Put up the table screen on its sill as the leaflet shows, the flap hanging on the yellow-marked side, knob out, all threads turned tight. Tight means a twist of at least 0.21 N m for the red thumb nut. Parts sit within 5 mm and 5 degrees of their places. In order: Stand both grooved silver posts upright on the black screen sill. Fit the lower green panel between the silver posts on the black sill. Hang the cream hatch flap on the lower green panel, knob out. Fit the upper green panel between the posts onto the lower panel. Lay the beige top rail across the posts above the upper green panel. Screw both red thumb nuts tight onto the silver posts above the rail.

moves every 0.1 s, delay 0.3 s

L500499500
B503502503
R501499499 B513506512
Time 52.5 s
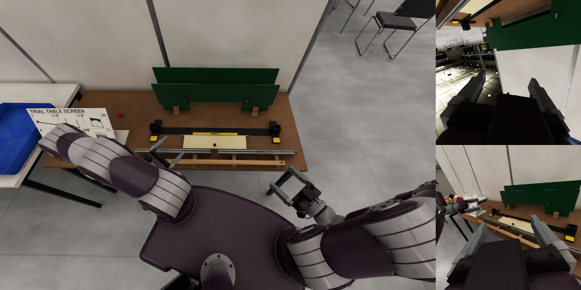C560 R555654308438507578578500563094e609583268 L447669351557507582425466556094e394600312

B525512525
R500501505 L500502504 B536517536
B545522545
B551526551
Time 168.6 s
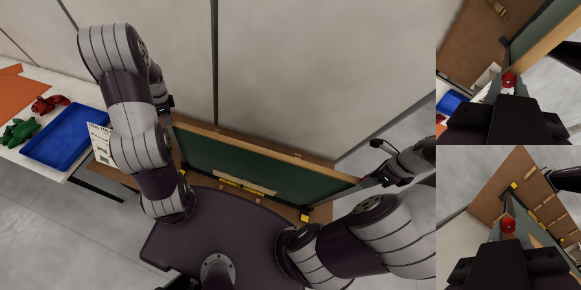C560 R629650300499600498408499461030e588544272 L441649372500600500505500400029e453544323

R499502500500556499500 L500503499500556500500
R499502499500552500500 L500503499500552500500
R498502499500532500500 L499503499500532500500
R499502500500512500500 L499503499500512500500
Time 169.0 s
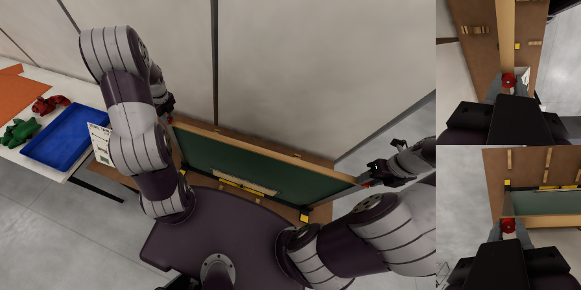C560 R629651300499600499409500542030e588544272 L441650372500600500429500429029e453545323

R499502500
hold
R499502499500500500515 L500503499500500500516
hold
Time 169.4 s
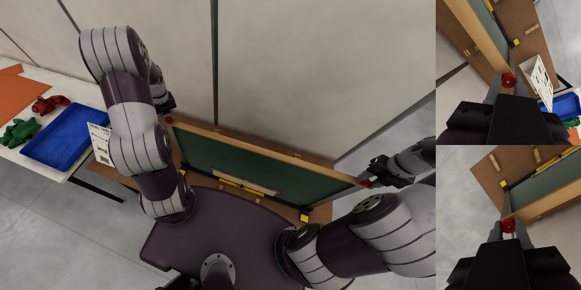C560 R629651300499600499425500566030e588544272 L441650372500600500412500452029e453545323

hold
hold
R499499499500496500500 L499498498500497500500
R499498498500477500500 L499498498500477500500
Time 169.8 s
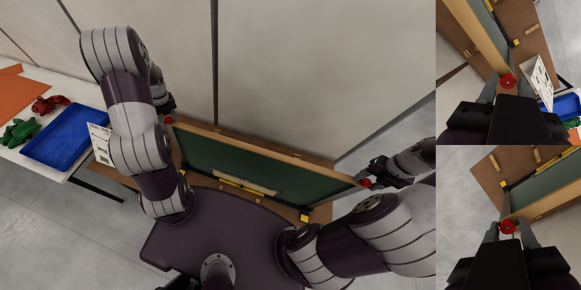C560 R629652299499600499425500566045e589544272 L441651372500600500412500452045e453545322

R500498499500457500500 L499499499500456500500
R500499499500447500500 L500499499500447500500
R499499499500445500500 L500499499500446500500
R500499499500445500500 L500499499500445500500
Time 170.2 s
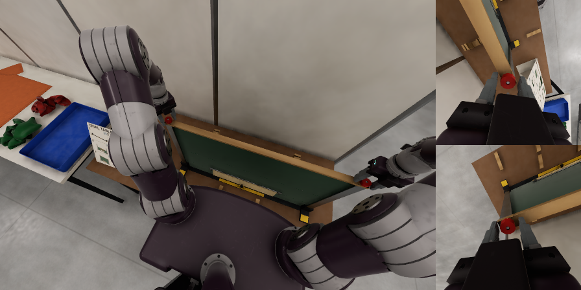C560 R629651299499600499407500537045e588544272 L441650372500600500433500426045e453545322

R500499499500446500500 L499499499500445500500
R500499499500446501500 L499499499500445501500
R499499499500445501500 L500499499500446500500
R499499499500445500500 L500499499500446500500
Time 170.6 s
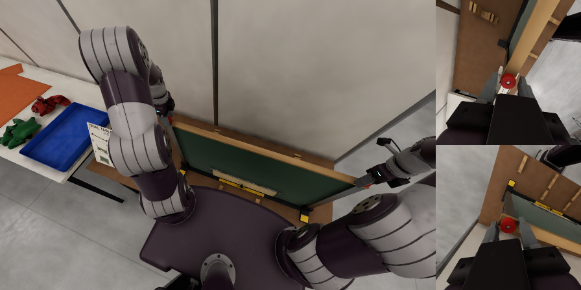C560 R629651299500600498409499458045e588544272 L441650371500600500508500400045e453545322

R499499499500445500500 L499499499500445500500
R500499498500446500500 L499499499500445500500
R500499498500445500500 L500499499500445500500
R499499499500445501500 L500499499500445500500
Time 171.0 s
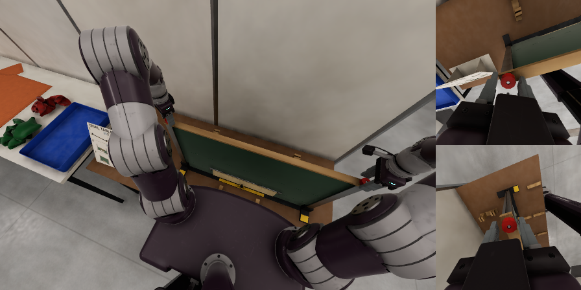C560 R629651299500600499460499408045e588544272 L441650372499600500572501430045e453545322

R499499499500445501500 L500499499500445500500
R500499499500446500500 L499499499500446500500
R500499499500446500500 L499499499500446500500
R499499499500445500500 L499499499500445500500
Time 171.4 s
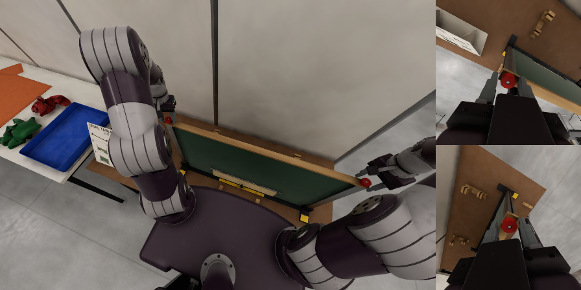C560 R629651299499600499549500413045e588544271 L441650372499600500599501516045e453545322

R499499499500445500500 L500499499500445500500
R500499499500446500500 L500499498501446500500
R500499499500445500500 L500499498501446500500
R499499498500445500500 L499499499500445500500
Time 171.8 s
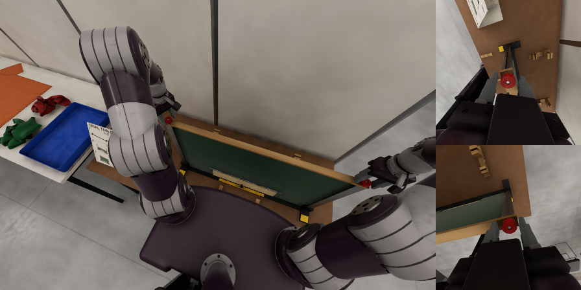C560 R629651299499600499597501477045e588544271 L441650372499600500556501583045e453545322

R499498498500445500500 L499499499500445500500
R500498499500445500500 L500499499500445500500
R500499499500446500500 L500499499500445500500
R500499499500446500500 L500499499501445500500
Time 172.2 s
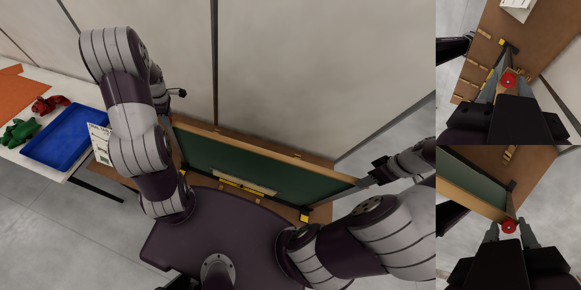C560 R629651299499600499583502555045e588544271 L441650372500600500477500597045e453545322

R500499499501445500500 L500499499501445500500
R499499499501445500500 L499498499500446500500
R499499499500449500500 L499498499500449500500
R499499499500468500500 L499499499500468500500
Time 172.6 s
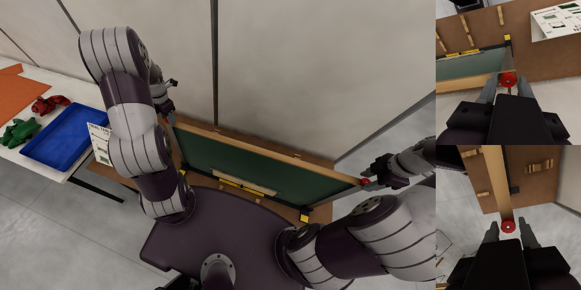C560 R629650299499600499516501599045e588544271 L441649371500600500413500549045e453545321

L500500499500489500500
hold
R500499499500500500500
hold
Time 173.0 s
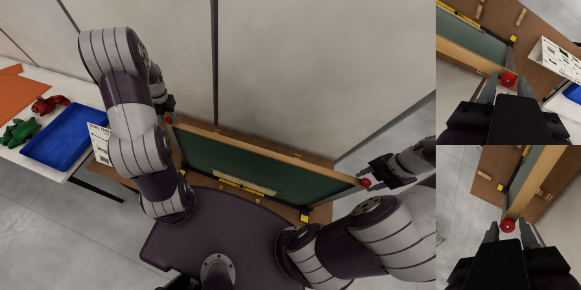C560 R629650299499600499468501595045e588544271 L441649372500600500400500502045e453545321

R500500499500500500460 L499499499500500500460
R499500498500500500460 L499499499500500500460
R499499499500500500469 L500499499500500500460
hold
R500499499500504500500 L499499499500504500500
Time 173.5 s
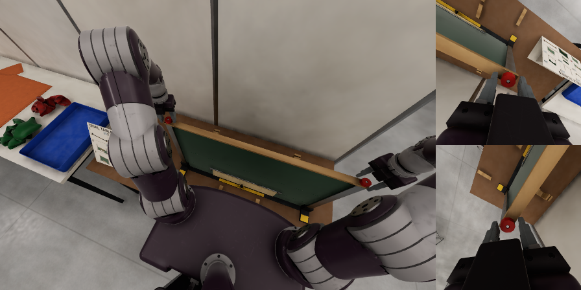C560 R629650299499600499467501595031e588544271 L441649372500600500400500502031e453545321

R499499499500523500500 L499499498500523500500
R499499499500543499500 L499499498500543500500
R499499498500553499500 L500499499500553500500
R499499498500555500500 L499499499500554500500
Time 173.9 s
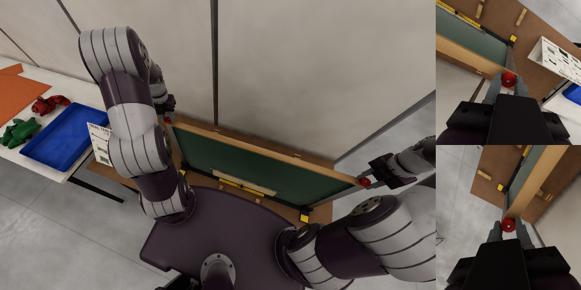C560 R629650299499600499474501596031e587544271 L441649372500600500400500509031e453545321

R500499499500555500500 L499499499500555500500
R500499499500554500500 L499499499500555500500
R499499499500555500500 L500499499500555500500
R499499499500555500500 L499499499500555500500
